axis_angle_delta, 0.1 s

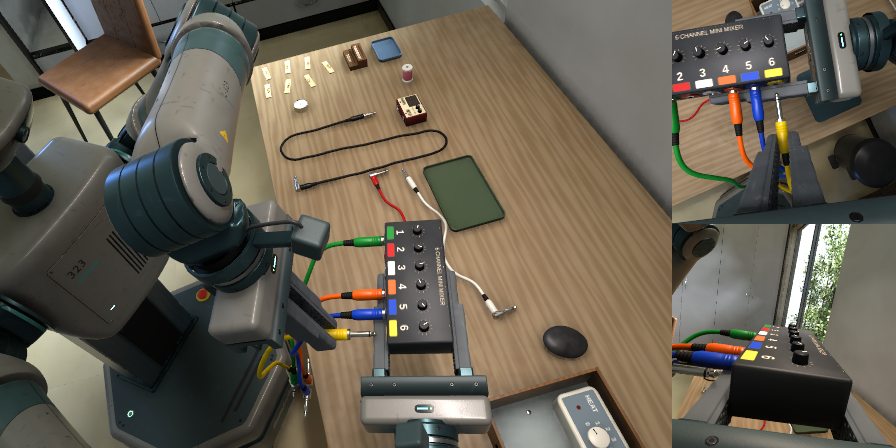R 696 37 1078, -34 94 0, 94 34 3, 70. L 619 -66 1103, 26 10 -96, 34 -94 0, 11. Camera 777 -232 1601, -33 50 -80, 91 38 -14

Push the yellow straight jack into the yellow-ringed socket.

right position: 0.0 0.0 0.1; rotation: -0.08 0.99 -0.10 0.4; gripper: 6.0
left position: 0.0 0.0 0.0; gripper: 0.0
